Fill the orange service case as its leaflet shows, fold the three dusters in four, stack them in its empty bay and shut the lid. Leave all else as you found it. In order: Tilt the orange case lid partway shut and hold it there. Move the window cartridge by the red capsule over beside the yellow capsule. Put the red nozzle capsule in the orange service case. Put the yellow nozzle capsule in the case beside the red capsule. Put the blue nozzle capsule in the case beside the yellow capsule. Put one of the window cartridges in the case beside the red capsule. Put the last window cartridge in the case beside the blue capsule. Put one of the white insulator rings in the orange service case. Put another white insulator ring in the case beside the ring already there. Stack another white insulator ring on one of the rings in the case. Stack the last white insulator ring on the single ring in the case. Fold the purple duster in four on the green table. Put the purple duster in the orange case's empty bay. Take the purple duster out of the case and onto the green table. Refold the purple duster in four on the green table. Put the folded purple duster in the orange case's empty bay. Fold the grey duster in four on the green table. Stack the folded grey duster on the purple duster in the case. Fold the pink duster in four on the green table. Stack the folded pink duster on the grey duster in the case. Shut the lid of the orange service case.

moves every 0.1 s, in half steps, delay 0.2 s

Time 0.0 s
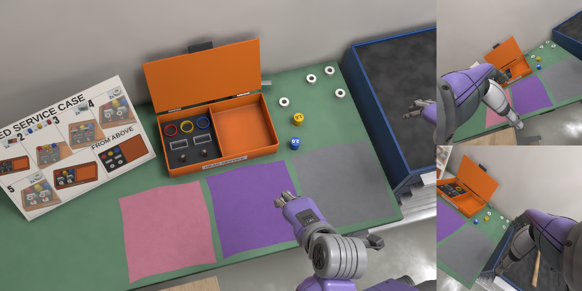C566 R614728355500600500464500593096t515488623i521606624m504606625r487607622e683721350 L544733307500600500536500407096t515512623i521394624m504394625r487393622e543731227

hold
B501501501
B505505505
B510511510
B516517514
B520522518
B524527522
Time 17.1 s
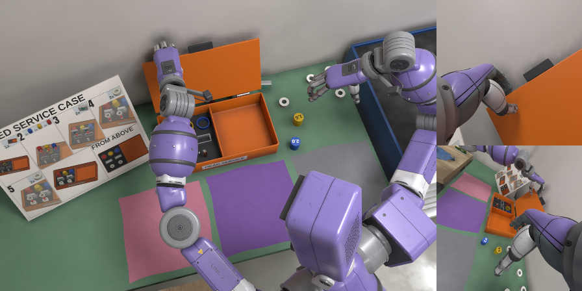C566 R576760399500600500401500510096t515488623i521606624m504606625r487607622e646768386 L467762431486581557519559421036t515479624i521427625m504427625r488427622e476756312

L501514502
hold
hold
L500496490t500498500i500502500m500503500r500503500
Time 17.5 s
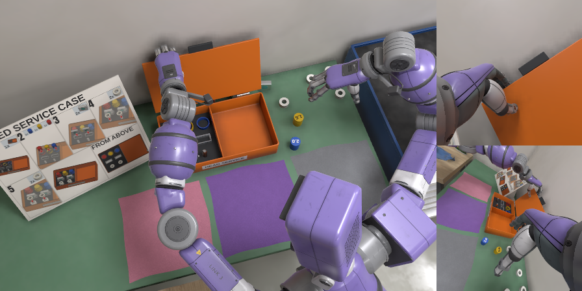C566 R576760399500600500401500510096t515488623i521606624m504606625r487607622e646768386 L467766432486581557519559421036t515479624i521427625m504427625r488427622e476757312

L503494480t500495500i500504500m500505500r500505500
L505492477i500501500r500502500e483490476
L509492474i500498500m500505500r500499500e483486473
L508492473t500497500
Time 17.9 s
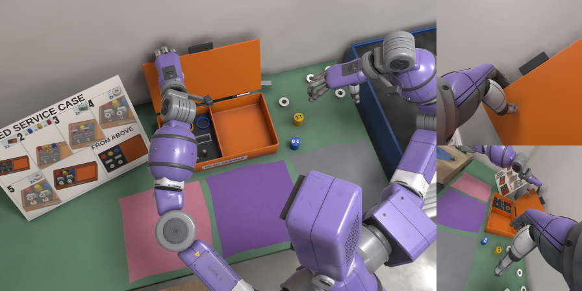C566 R576760399500600500401500510096t515488623i521606624m504606625r487607622e646768386 L468765429486581557519559421031t515476624i521429625m504431625r488429622e473756309

L509490467t500497500
L509492464t501493498i500506499m500502499r500502499
L509494461t502482494i500513497m500505497r500504499
L510496459t503471488i499520495m500508496r500505499
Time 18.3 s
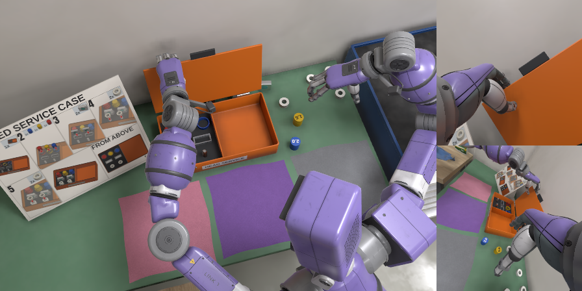C566 R576760399500600500401500510096t515488623i521606624m504606625r487607622e646768386 L469763423485581557519559421027t515472624i521427625m504434625r488428622e469754303

L512496458m500508497r500504499
L510498459t501487495m500507498
L510500459t500497500i500506499m500506500r500501500
L510502459t500500501i500504500m500504500e482496461
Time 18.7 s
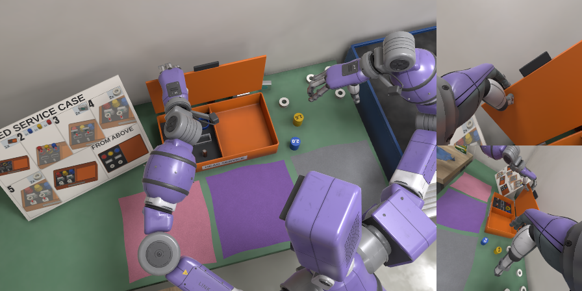C566 R576760399500600500401500510096t515488623i521606624m504606625r487607622e646768386 L472763413486581557519559421001t517455619i520439623m504439623r488433620e464754295

L509504461t499503501i500501500m500502500r500499501
L507502475t499502502m500502500
Lt499503502i501498501
L500500500t499503501m500500501
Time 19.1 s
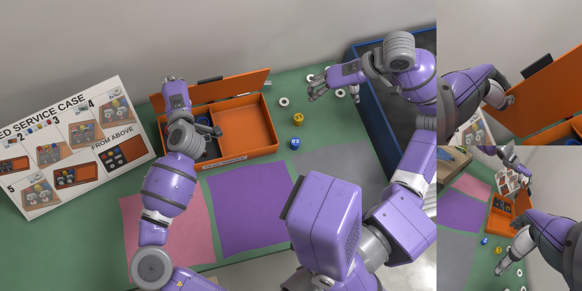C566 R576760399500600500401500510096t515488623i521606624m504606625r487607622e646768386 L473763406485581557519559422004t516460621i520440624m504440624r488433621e461754289

Lt500503501
L500502500t500505501i500499500m500498500
Lt500508502i500498501m500495500r500503500
L503504490i500497501m500495500r500502500
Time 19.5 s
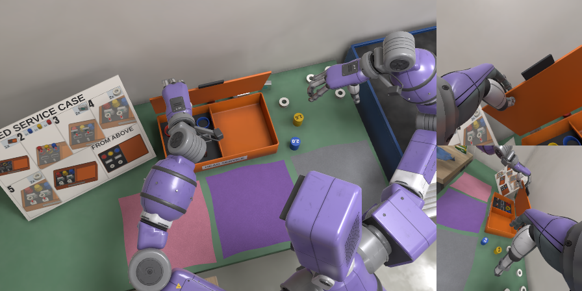C566 R576760399500600500401500510096t515488623i521606624m504606625r487607622e646768386 L473763406486581557519559421009t516464623i521438625m504440625r488433621e461754289

L505510477502500499500
L509514464503500500500
L509516461
L509518461
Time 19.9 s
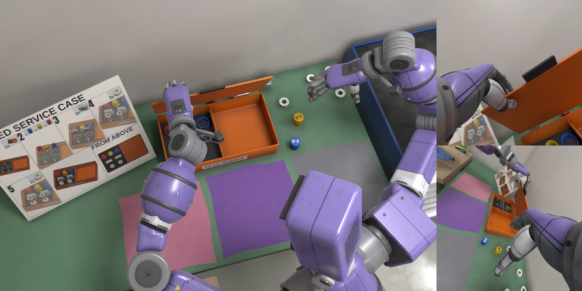C566 R576760399500600500401500510096t515488623i521606624m504606625r487607622e646768386 L474765402486581557520559422020t515470625i521436626m504436625r488435621e459756285

L509522464502500499500
L509524464503500500500t499500500
L509526467t499500499e489514471
L509528467e491508470
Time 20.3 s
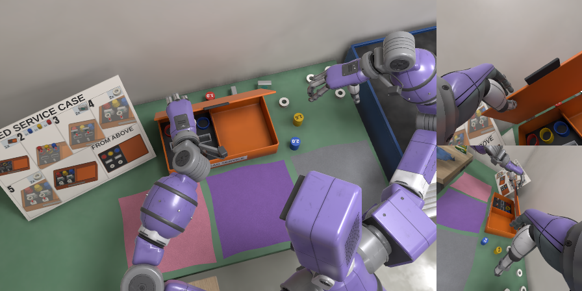C566 R576760399500600500401500510096t515488623i521606624m504606625r487607622e646768386 L476769393485579559519561423021t515472625i521435626m504435625r488435621e456759279

L508530470502500499500
L506530471
L507528475t500498500
L507526478501500502500
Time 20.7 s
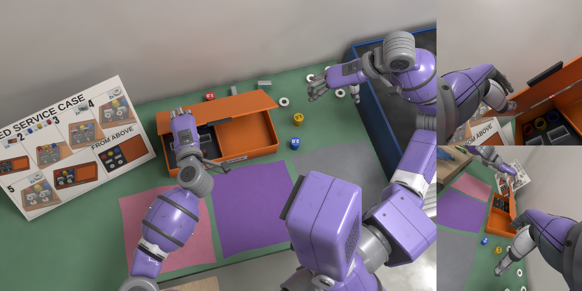C566 R576760399500600500401500510096t515488623i521606624m504606625r487607622e646768386 L478775388485579560519562424022t514473624i521435626m504435625r488435621e454763273

L505528479
L503528480t501498500
L504522485t501498500
L503514490
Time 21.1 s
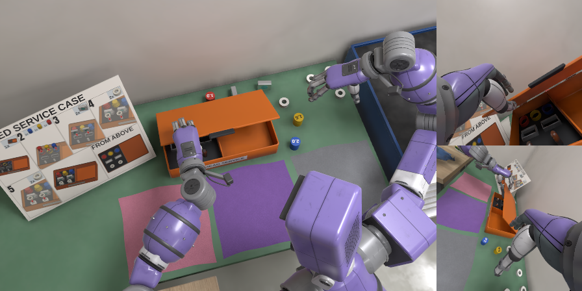C566 R576760399500600500401500510096t515488623i521606624m504606625r487607622e646768386 L479781383485578561519563424021t514472624i521435626m504435625r488435621e453767269

L502506496t501498500
Lt500498499
hold
Lt500498499
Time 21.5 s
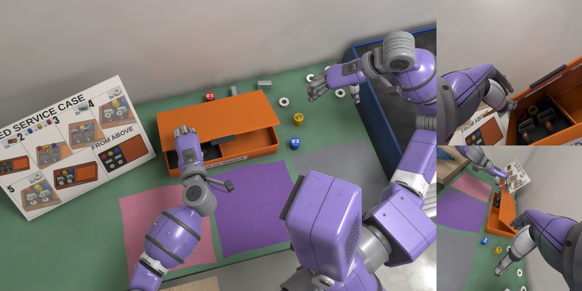C566 R576760399500600500401500510096t515488623i521606624m504606625r487607622e646768386 L479783381485578561519562424021t515471624i521435626m504435625r488435621e453768268

hold
L500500500503500500500
Rr500498500
Ri501500500m501500500r500480501 L500498500500500500500
Ri502500500r501448487 L500498500
Ri502500500m502500500r502438457 Lt501498500
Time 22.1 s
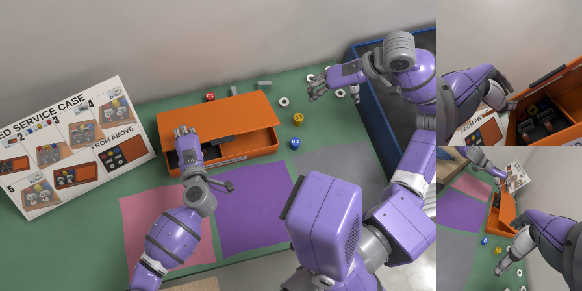C566 R576760399500600500401500510096t515488623i521606624m504606625r488605622e646768386 L479783381485577561519563425021t515471624i521435626m504435625r488435621e453768268

Rr502458447
Rr502486461
Rr501498486
Rr500500494
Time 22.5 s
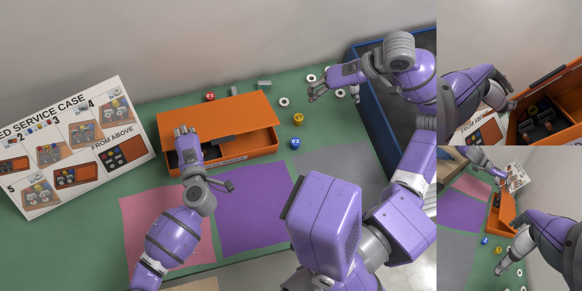C566 R576760399500600500401500510096t515488623i523606624m506606625r489540576e646768386 L479783381485578561519563425021t515471624i521435626m504435625r488435621e453768268

R497502502t500503501i501494501m500497500r500500497
R483508517502498499500t500508501i501489501m500492500
R468516535503494500500t500512501i500486501m500488500 Lt500497500
R460522543503492500500t500512500i500488500m500488500
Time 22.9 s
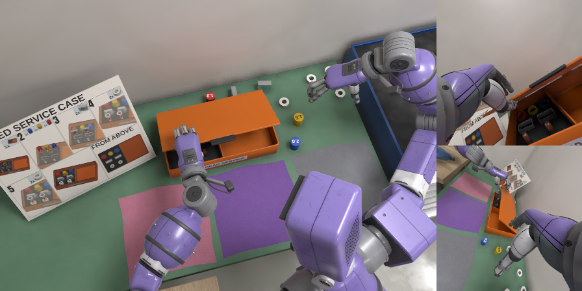C566 R576761400500600500401500510096t515489623i524602625m506605625r490540566e645768387 L479783381485578561519563425021t515471624i521435626m504435625r488435621e453768268

R460524543504492499500t500511500i500489500m500488500
R460522543504494499500t500512500i500489500m500488500 Lt500498500
R460520543506494501500t500514500i500488500m500488500
R460522543506492501500t500512500i500488500m500488500
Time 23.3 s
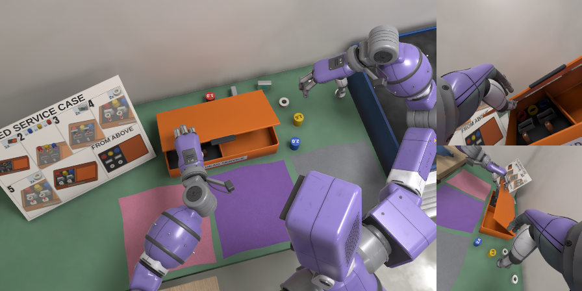C566 R568765409500600502400500505068t515504624i524586625m506589625r490540566e638770391 L480783381485578561519563425020t515471625i521435626m504435625r488435621e453768268

R458524542504492499500t500511500i500495500m500488500 Lt500498499
R458522542504494499500t500508500i500495500m500495500
R458522542506494501500t500502500m500495500
R457522540506494501500t500499500i500499500m500499500
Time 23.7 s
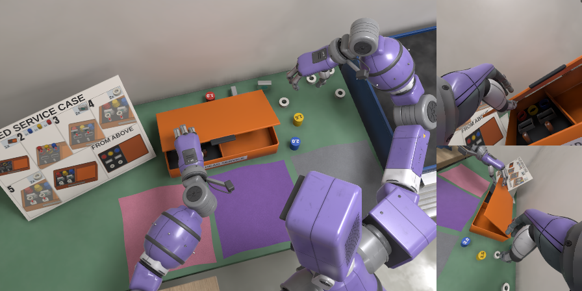C566 R559770418500600505400500500040t515519624i524574626m506574625r490540566e630771394 L479783381485578561519563425021t515471625i521435626m504435625r488435621e453768268

R455524537503492500500t500505499i500496499m500495499r500500499
R453526533503492500500t500502500i500499500m500499500r500500499
R453526531506494501500t500504499i500497499m500498499e466500507
R451526525506494501500t500499500i500502500m500501500r500500501
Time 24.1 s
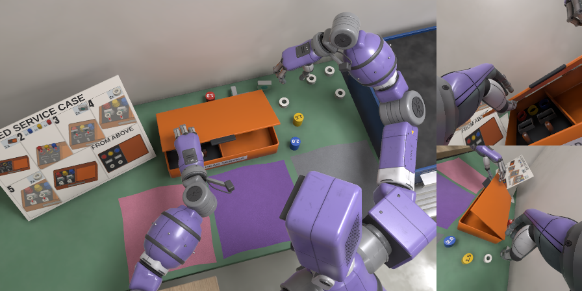C566 R550775426500600507400500494033t515522624i524570625m506571625r490540566e620772396 L479783381485578561519563425021t515471624i521435626m504435625r488435621e453768268

R449526521506492501500r500500501
R447532518503492500500
R449530514503494500500
R448530513503494500500
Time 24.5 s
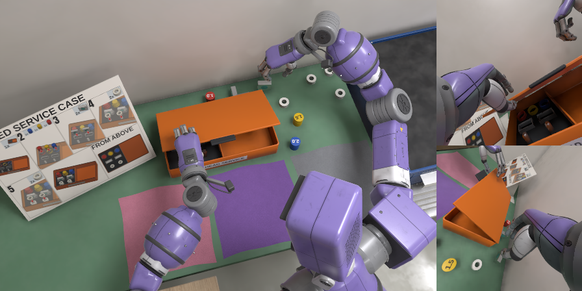C566 R539780432499599510401500489033t515523624i524571625m506571625r490540566e612773398 L479783381485578561519563425021t515471624i521435626m504435625r488435621e453768268

R445530512504494502500
R446532514504494502500
R448532513503494500500
R446530511503494500500
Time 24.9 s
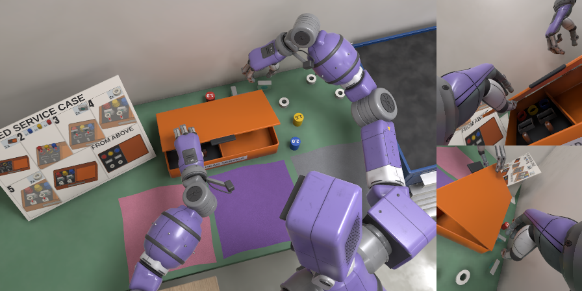C566 R528787435498599512401500484034t515523624i524572625m506571625r490540566e603774398 L479783381485578561519563425021t515471624i521435626m504435625r488435621e453768268

R446530511503496500500
R447532508503498500500
R451532507
R469522505
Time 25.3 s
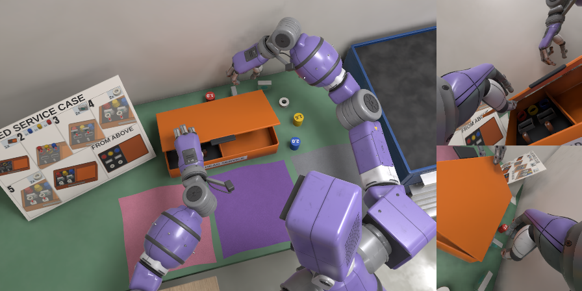C566 R515794437497599513402500480034t515523624i524572625m506571625r490540566e592775397 L479783381485578561519563425021t515471624i521435626m504435625r488435621e453768268

hold
hold
hold
R500522500
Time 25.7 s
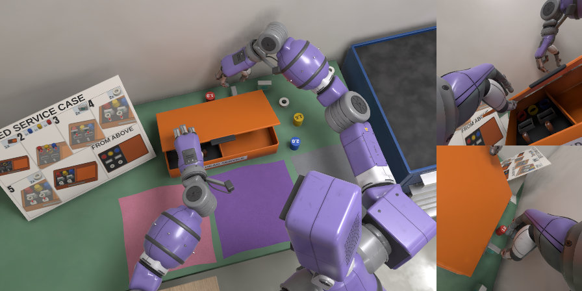C566 R511797438497599514402500481034t515523624i524572625m506571625r490540566e588776396 L479783381485578561519563425021t515471624i521435626m504435625r488435621e453768268

R500544500
R503558500
R500554500e516526501
R500544500
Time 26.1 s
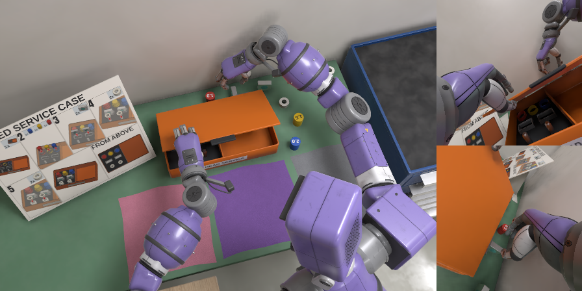C566 R511805438497599514402500481034t515523624i524572625m506571625r490540566e590780397 L479783381485578561519563425021t515471624i521435626m504435625r488435621e453768268

R500534500
R500530500
R500528500
R500516500
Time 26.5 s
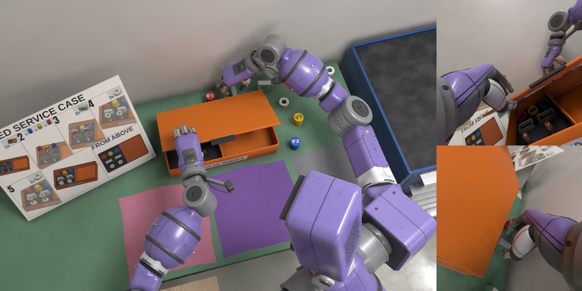C566 R511812438497599514402500481034t515522624i524572625m506571625r490540566e592784397 L479783381485578561519563425021t515471624i521435626m504435625r488435621e453768268

hold
hold
hold
Rt500504500i500496500m500496500
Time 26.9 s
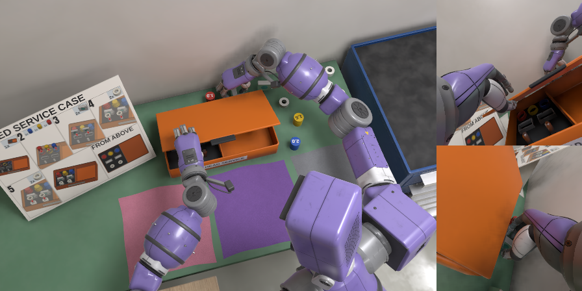C566 R511815438497599514402500481034t515522624i524572625m506571625r490540566e592785397 L479783381485578561519563425021t515471624i521435626m504435625r488435621e453768268

hold
Ri500496500m500496500
Rt500503500i500496500m500496500
Ri500496500m500496500
Rt500503500i500496500m500496500
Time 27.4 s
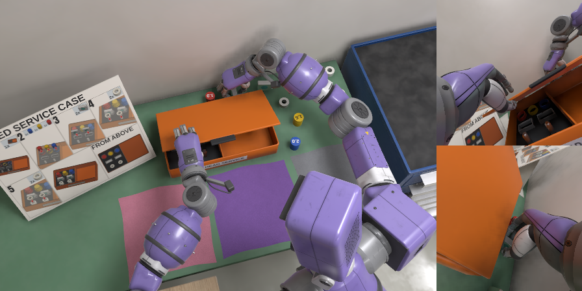C566 R511815438497599514402500481025t515527624i524567625m506566625r490540566e592785397 L479783381485578561519563425021t515471624i521435626m504435625r488435621e453768268

Rt500503500i500496500m500496500
Rt500503500i500496500m500496500
Rt500503500i500496500m500496500
Rt500503500i500496500m500496500
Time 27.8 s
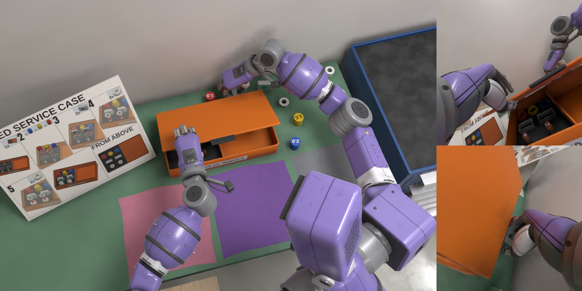C566 R511815438497599514402500481017t515530624i524562625m506561625r490540566e592785397 L479783381485578561519563425021t515471624i521435626m504435625r488435621e453768268

Rt499501500i500496500m500496500
Rt500502500i500499500m500499500 Lt500499500
Rt500508498i499498499m500498499r500500498
Rt501514496i499496498m500496497r500500497
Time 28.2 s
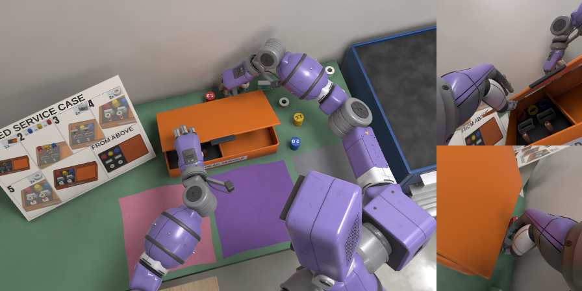C566 R511815438497599514402500481014t515530624i524559626m506558626r490540566e592785397 L479783381485578561519563425021t515471624i521435626m504435625r488435621e453768268

Rt501514496i499495498m500495497
Rt501514496i499493498m500493497r500500497
Rt501513496r500500497 Lt500498499
hold
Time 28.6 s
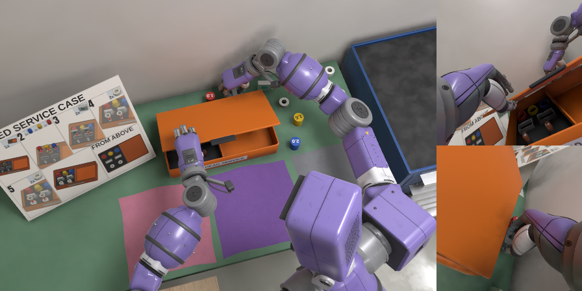C566 R511815438497599514402500481011t515533624i524559625m506559625r490540563e592785397 L479783381485578561519563425021t515472625i521435626m504435625r488435621e453768268

Rr500500497
R500496500
R500488500m499493497r500501497 Lt500498500
R500482500
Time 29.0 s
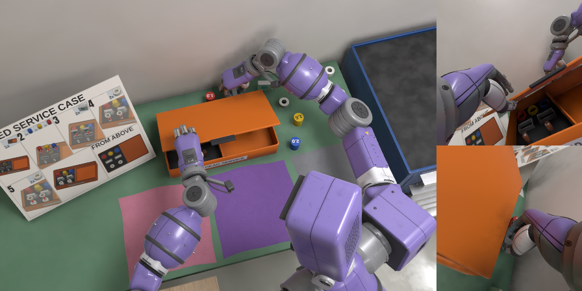C566 R511815438497599514402500481011t515533624i524559625m507559625r490540559e592785397 L479783381485578561519563425021t515472624i521435626m504435625r488435621e453768268

R500480500
R500480500r500501498
R498480501
R498470501 Lt500497500
